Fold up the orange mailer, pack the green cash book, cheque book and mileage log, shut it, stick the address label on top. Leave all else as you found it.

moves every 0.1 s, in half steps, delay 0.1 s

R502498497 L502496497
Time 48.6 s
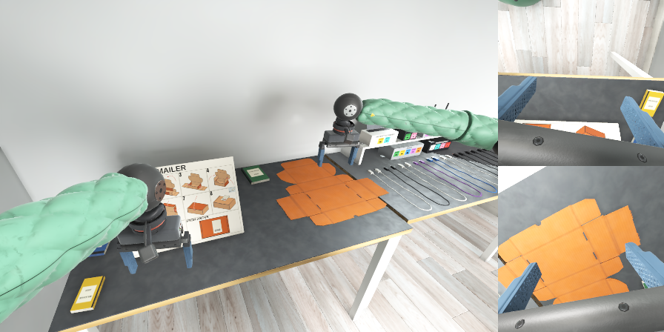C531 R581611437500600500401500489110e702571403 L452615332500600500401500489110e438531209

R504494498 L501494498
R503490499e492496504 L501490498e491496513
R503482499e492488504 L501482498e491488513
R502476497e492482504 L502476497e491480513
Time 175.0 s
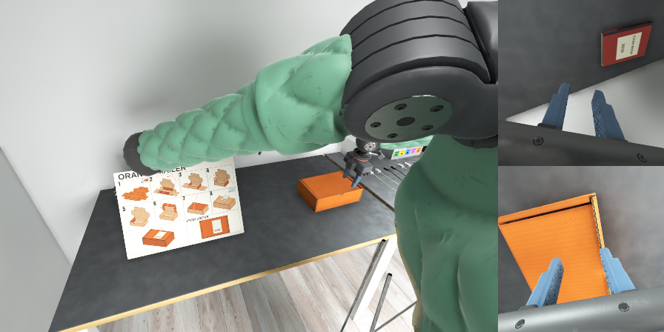C531 R613646463495599516533516407048e728555410 L505621486472591530408466517030e437568378

R569478560481500495500e500472511 L398460487516524521500
R566476559482500496500e493474514 L398462487518524522500
R553480546487500495500 L398464487517524523500
R530488524 L396466487519526524500
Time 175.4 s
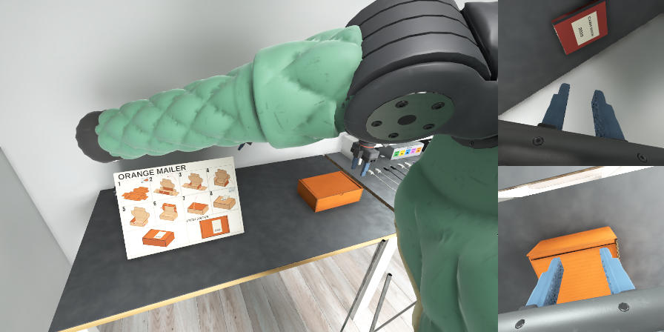C531 R627642476499600502533502406048e730548411 L483614484465582546419449528030e423551365

L402468487519526524500
L400466486519524524500
L401464486519524524500
L400464486519526524500
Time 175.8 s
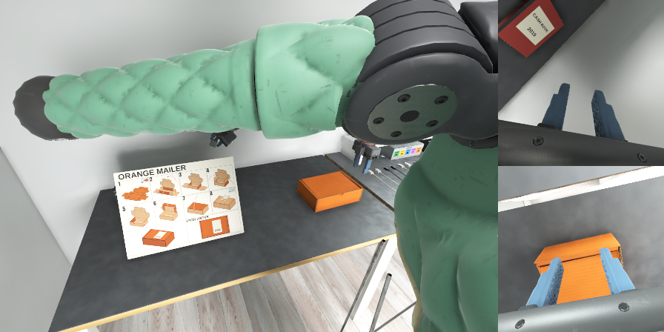C531 R629641478500600501533501406048e731546411 L461607482462568563435432534030e413531351

L399466486517526523500
L401472484516524521500
L399474484516524519500
L398478481515522518500
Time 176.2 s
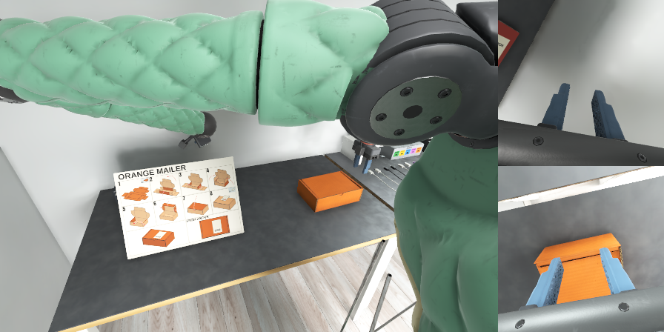C531 R629641478500600501533501406048e731547411 L439601479465553577454418535030e409510340

L396484480513520518500
L397492479511520515500
L395496478510520514500
L394498475510518514500
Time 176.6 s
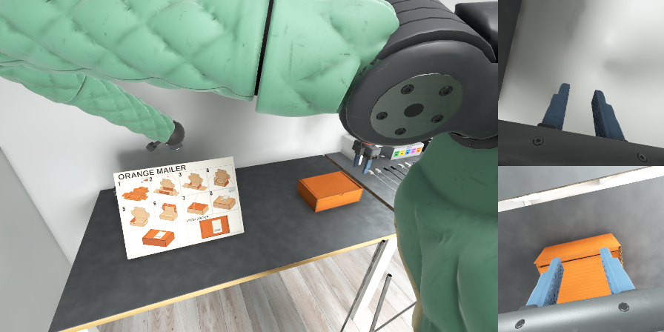C531 R629641478500600501533501406048e731547411 L417599476472542586469411533030e409495333

L392498475510518514500
L394498475508518514500
L396498476508518514500
L396500476508518514500
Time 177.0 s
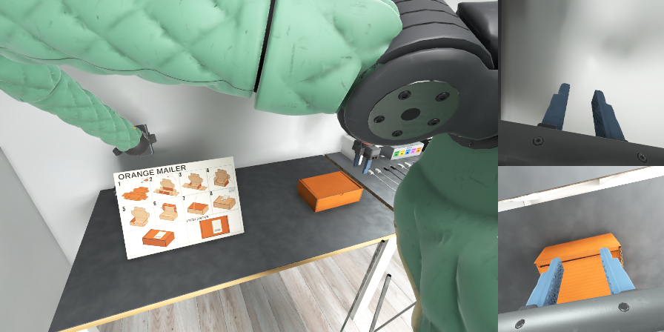C531 R629641478500600501533501406048e731547411 L393600471480534592483406531030e409492329

L401504474508518512500
L407510468508518512500
L421524460507518509500
L439538452504518506500
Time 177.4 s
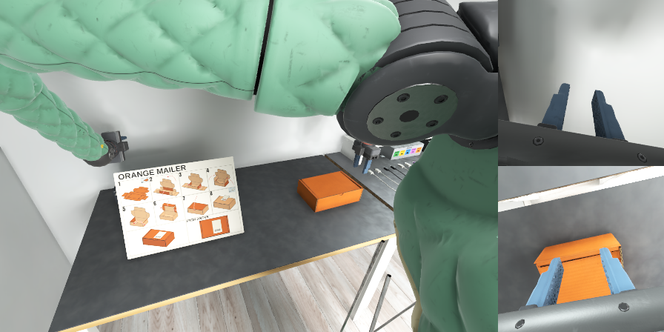C531 R629641478500600501533501406048e731547411 L372602465490527596495404527030e408495329

L454552440502518505500
L468564431501516503500
L480574427500514500500
L486580429500514500500
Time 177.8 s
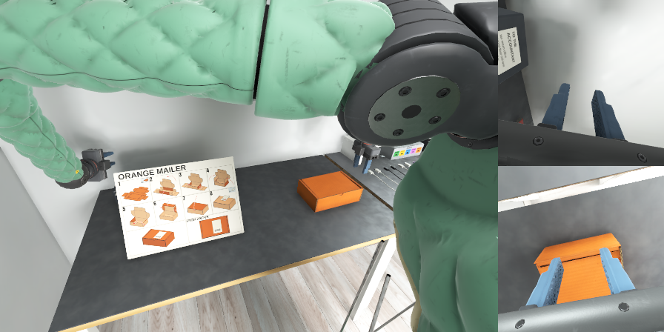C531 R629641478500600501533501406048e731547411 L363613454501526597500403526030e408501332

L493588438502512501500
L505592453502508501500
L514600463
L521600474
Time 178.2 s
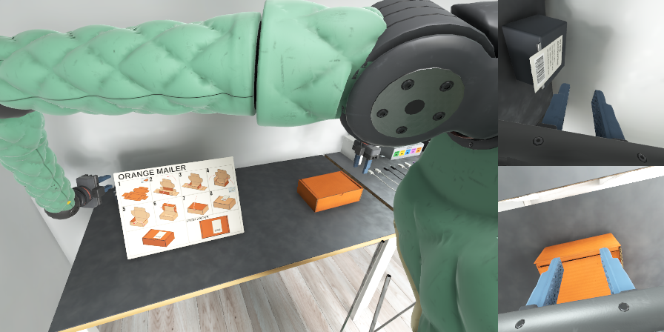C531 R629641478500600501533501406048e731547411 L362635441510525596503403525030e408514336

L520590492
L515566523
L510542536
L505516526
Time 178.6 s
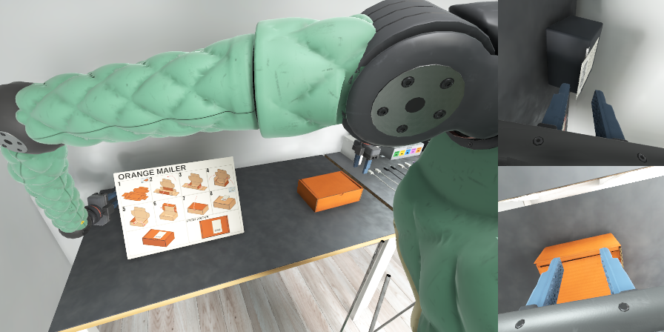C531 R629641478500600501533501406048e731547411 L365653442510525596503403525030e411531340

hold
hold
hold
hold
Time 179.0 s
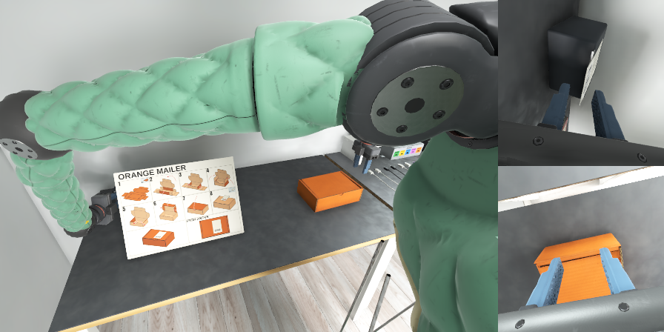C531 R629641478500600501533501406048e731547411 L365655444509525596503403525030e412535341

hold
L503494497
hold
hold
hold
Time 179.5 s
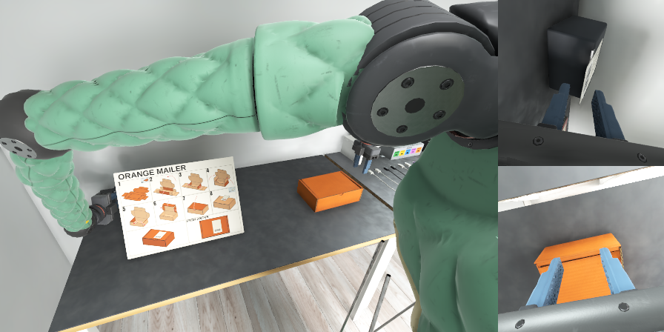C531 R629641478500600501533501406048e731547411 L365654444509525596503403525030e412535341

L504498517500500500494
L508500535
L510498542
L506494536
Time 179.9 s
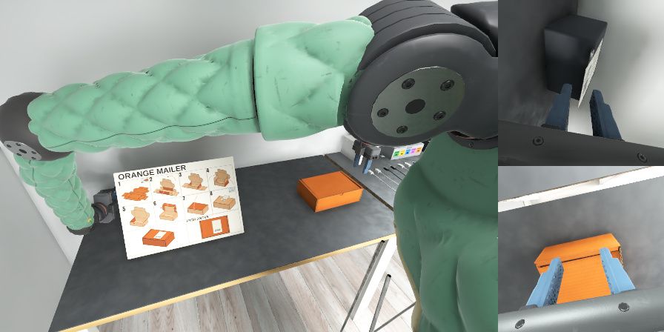C531 R629641478500600501533501406048e731547411 L366655447509525596503403525025e412537342

L503494520
hold
hold
L501496496500500500476
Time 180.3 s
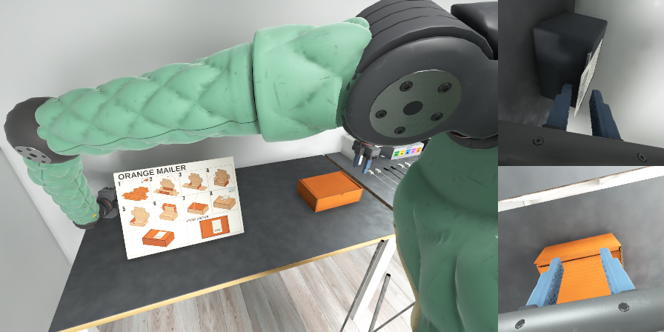C531 R629641478500600501533501406048e731547411 L366655453509526596502403525024e413538344

hold
L503496497
hold
L503502497
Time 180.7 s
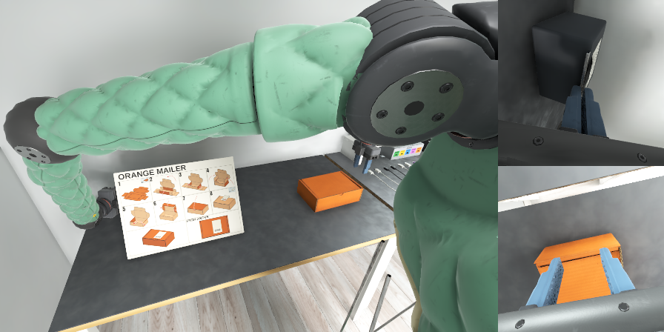C531 R629641478500600501533501406048e731547411 L366654453509525596502403525002e413538344

L503492497
L503480497
L503462497
L501446496
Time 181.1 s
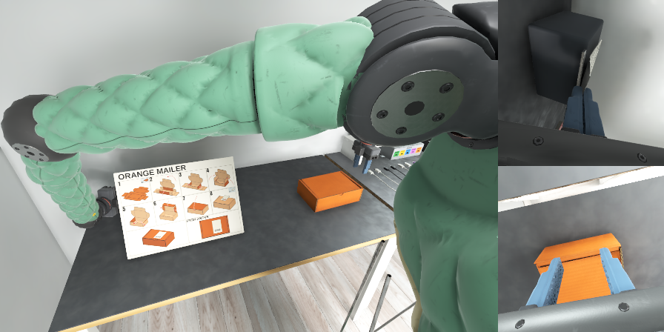C531 R629642478500600501533501406048e730547411 L366653453509525596502403525000e412537343

L504432495
L504422495
L501416496
L501424496
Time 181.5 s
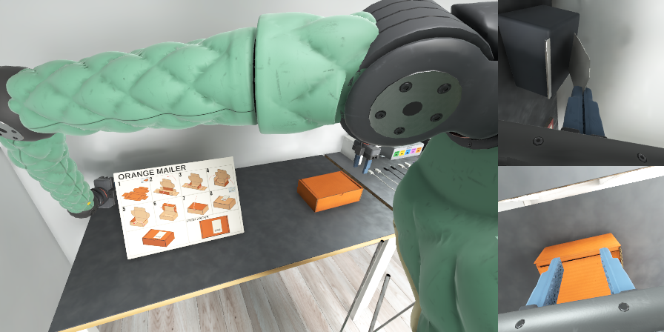C531 R629641478500600501533501406048e731547411 L366640453509526596502403525000e410523340

L503450499
hold
L503496499
hold
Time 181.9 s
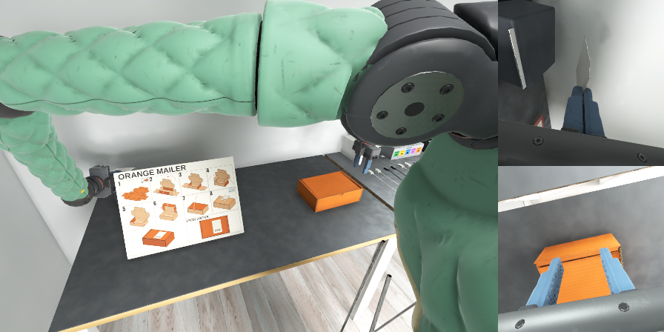C531 R629641478500600501533501406048e731547411 L367630453509526596502403526000e409515337

hold
hold
hold
L504494495
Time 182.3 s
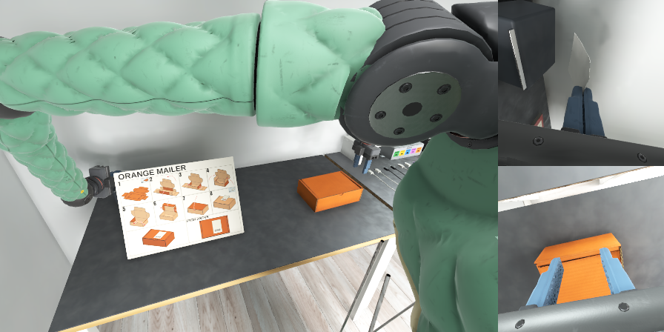C531 R629641478500600501533501406048e731547411 L366630453509526596502403526000e409515337

hold
hold
hold
L503448503
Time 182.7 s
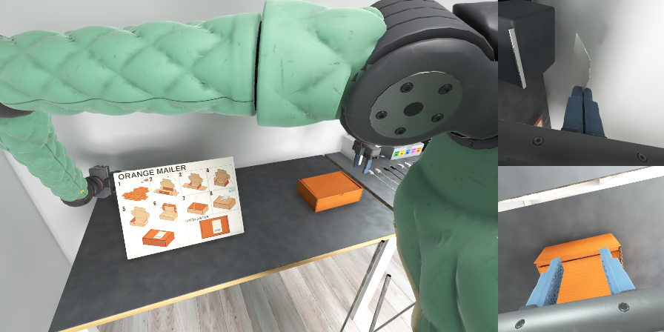C531 R629641478500600501533501406048e731547411 L367630453509526596502403526000e409515337

L504400506
L503376499e498426465
L506380489e499434463
L508386484
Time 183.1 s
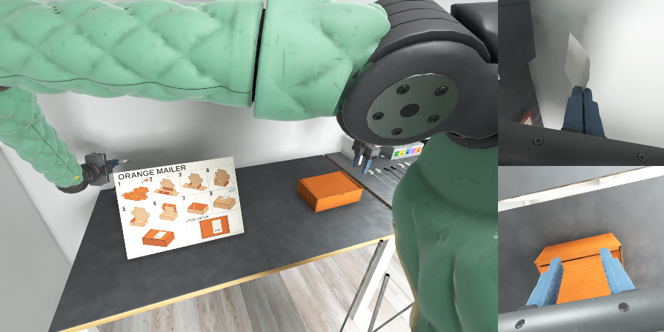C531 R629641478500600501533501406048e731547411 L367614454509526596502403526000e408502332

L513390483500498500500
L536404488
L565418497
L588434505500500500500
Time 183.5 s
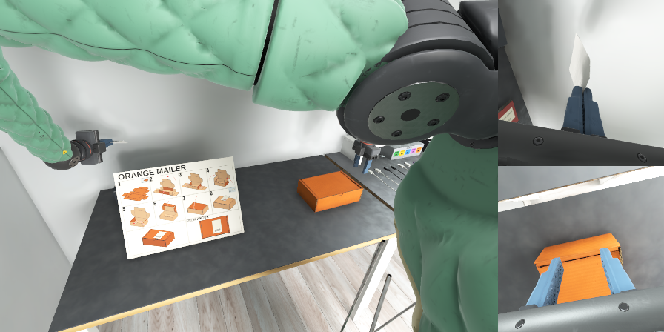C531 R629641478500600501533501406048e731547411 L370592451508526596502403526000e410484323

L600452514502498501500e503484474
L606472518e499504485
L612486520500500500500e496516492
L614492521500500500500
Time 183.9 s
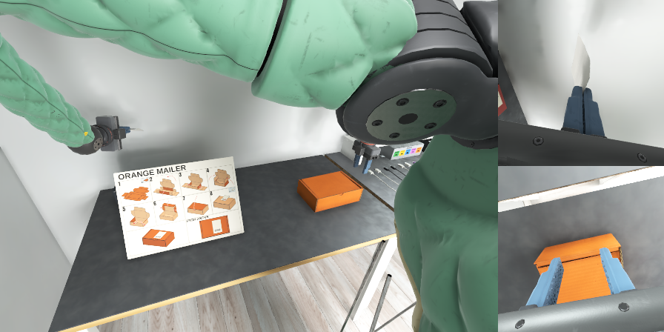C531 R629641478500600501533501406048e731547411 L390582454506526596502403525000e411476315

L613494523
L616498522500500500500
L616500520500498500500
L616502520
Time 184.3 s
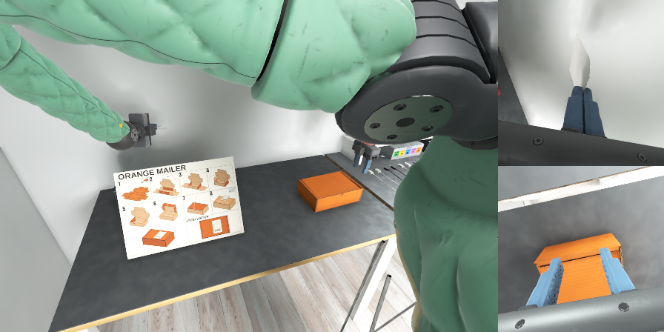C531 R629641478500600501533501406048e730547411 L414581459506526596502403526000e411478314

L611502518
L613502517500498500500
L611504512
L614506509500498500500
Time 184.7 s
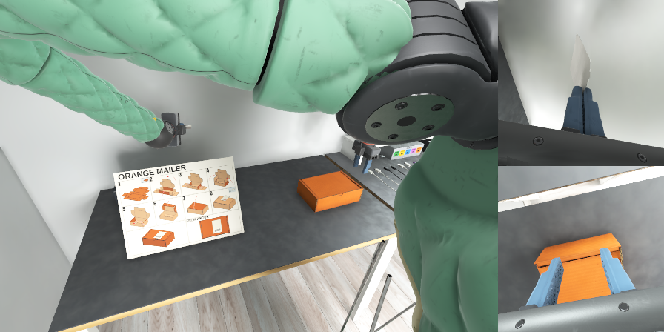C531 R629641478500600501533501406048e730547411 L438583464504526596501403526000e410483319

L615506507502498501500
L614508502502496501500
L614512498500496500500
L613518495
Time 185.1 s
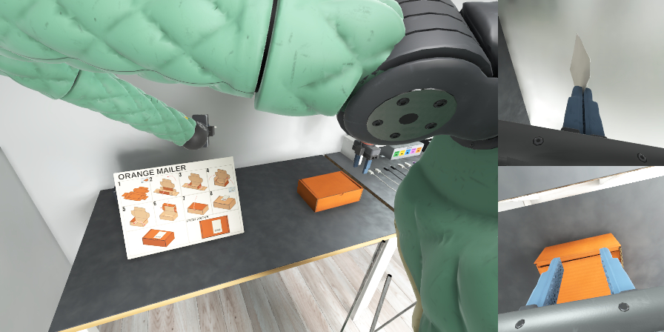C531 R629641478500600501533501406048e730547411 L462585465502526597501403526000e409492327

L610522496500498500500
L613528495
L610530496
L608532496503498499500
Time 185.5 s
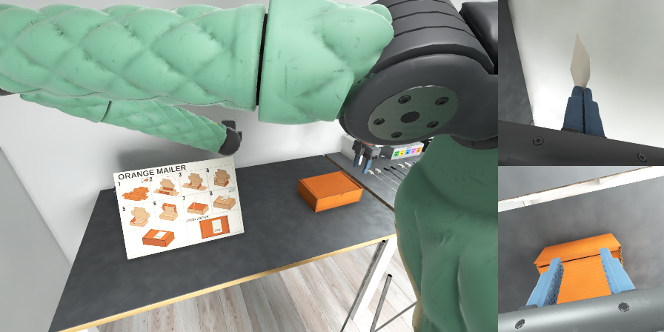C531 R629641478500600501533501406048e730547411 L486590465500526596500404526000e409509337

L607532495
L611534494
L610534496500498500500
L610536496e546620564
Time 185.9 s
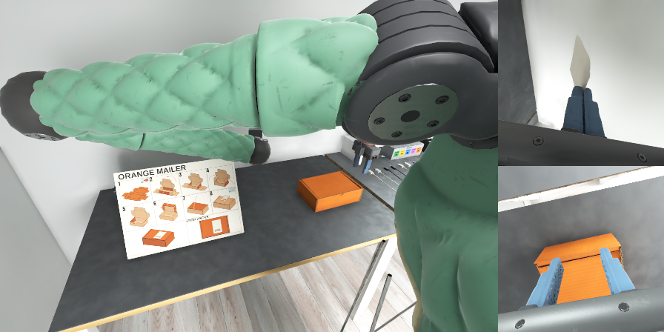C531 R629641478500600501533501406048e730547411 L509598465499525597500403525000e413532349

L608536498
L608536498
L608538496
L607538495e571604554
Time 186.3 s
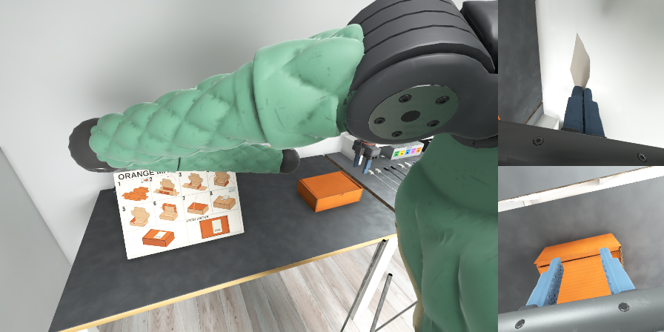C531 R629641478500600501533501406048e730547411 L532607465498525597499403525000e423557361

L610540496e578602555
L610536498e584598550
L606538497e586592545
L608538498e591586543
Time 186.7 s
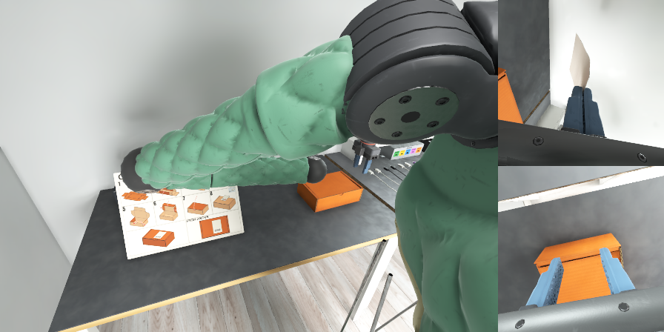C531 R629641478500600501533501406048e730547411 L555615465498526597499403526000e439578371

L608538496e596582540
L608538496e597576536
L606538497e598570535
L608538498e603566532
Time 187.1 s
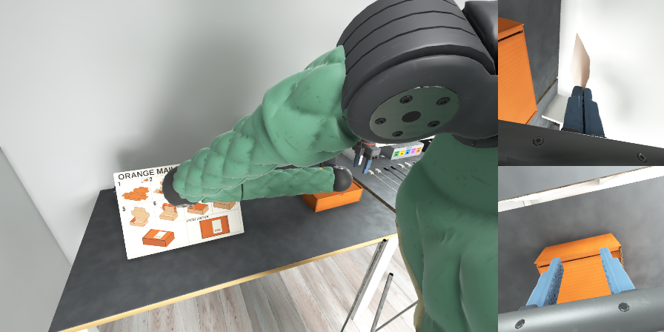C531 R629641478500600501533501406048e730546411 L577624465498525597499403525000e458596379

L604540496e601560527
L582548497e585548517
L561554497e566538507
L531536497e539522504
